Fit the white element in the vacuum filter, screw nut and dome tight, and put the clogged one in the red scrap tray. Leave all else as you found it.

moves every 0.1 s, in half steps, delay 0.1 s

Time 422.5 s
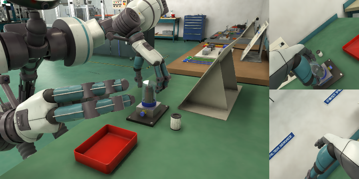C522 R489534334592495539534460415119t521487652i530630654m506630655e335610340 L515565430501600502418499557061t521483653i534401655m509401655e532495553

L500498498497580503500
L502500500497576503500
L502498500497574503500
L502498500497574503500
L502498498498572502500
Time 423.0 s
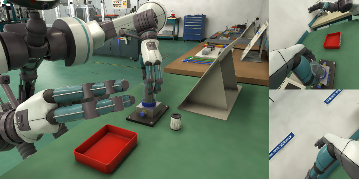C522 R490534334592495539534460415119t521487652i530630654m506630655e335610340 L515565430501600500482500598061t521483653i534401655m509401654e527506569

L502500498499572504500t500498500i500502500m500502500e512514487
L500500498501574504500t500494500i500506500m500506500
L502500498501576504500t500491500m500509500
L502498498500572502500t500496500i500506500m500505500
L500500498500552502500t500501500i500501500m500505500
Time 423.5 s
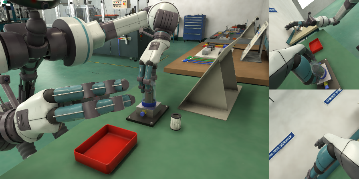C522 R490534334592495539534460415119t521487652i530630654m506630655e335610340 L516565430501600500546500589050t521477653i534406655m509408655e530508565

L500500498500526502500t500497499i500503499m500501499
L500500500500494502500t500489499i499505499m500503499
L498498502500468502500t501484497i499508498m500505498
L498498502500446502500i499507499e483510536
L498498500500432500500t502485498i499509499m500507499
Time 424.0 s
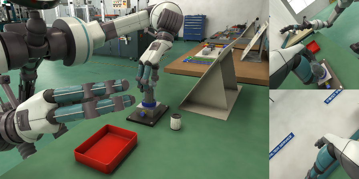C522 R490534334592495539534460415119t521487652i530630654m506630655e335610340 L516566430500600500548500588047t520476653i534408654m509409654e531507562

L498498500500426500500t502485498
L498498500500426500500
L498500500500426500500m500506498e489492515
L498500500500428498500
L498500500500426498500
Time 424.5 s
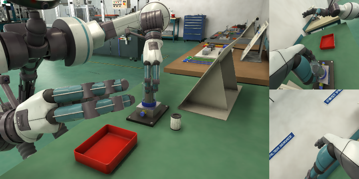C522 R489534334592495539534460415119t521487652i530630654m506630655e335610340 L516565430499600500486500599047t520477653i534408655m509410654e527507569

L498500498502424498500e507460468
L498502498502422500500
L498502498502418500500e517442435
L498502498502414498500t504484498
L498502498503408497500e517416388
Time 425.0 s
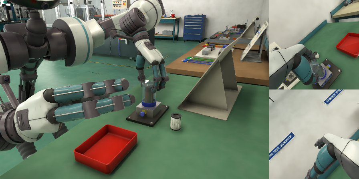C522 R490534334592495539534460415119t521487652i530630654m506630655e335610340 L515565430499600499426500568047t520477653i534409655m509410654e528497561

L498502498504402499500
L500502498504396499500
L500502498504390499500
L500502498504386499500e490434351
L502502498506384499500
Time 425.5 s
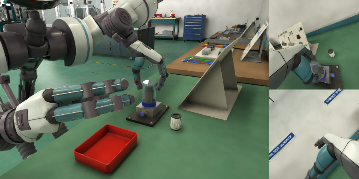C522 R489534334592495539534460415119t521487652i530630654m506630655e335610340 L515565430499600498401499485047t520477653i534409655m509410654e530476531

L502502498506390499500t503488498i499505499m500504499e491470385
L502502498506416499500t501496500i500501500m500501500
L502502498504446499500t501500500i500499500m500499500
Lt501501500
L502502500502500502500i500499500m500499500
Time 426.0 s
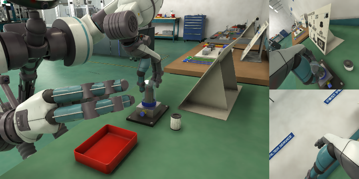C522 R489534334592495539534460415119t521487652i530630654m506630655e335610340 L515565430501600499436500423049t519478653i534408655m509409654e528469509

L502502500500532502500t501501500i500498500m500499500e506512519
L500502500500560500500t501503500i500496500m500496500
L500500502498586500500t501506500i500494500m500492500
L500500502498602500500t501505500e509530598
L498500502498612500500t501502500m500497500
